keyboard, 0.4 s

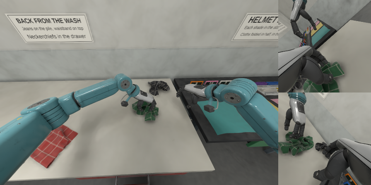R 234 371 348, -9 98 19, -42 -21 89, 60, tips 15 9 125, 21 84 126, 4 84 126. L 39 444 346, 3 100 1, -99 3 -13, 37, tips 15 -23 124, 21 -73 125, 4 -76 125. Base. Head 0 42. Camera 1358, 0 67 74, 100 0 0

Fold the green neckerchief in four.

L> d25 f32 s2 e7 j1 thumb 0 4 1 middle 0 1 0
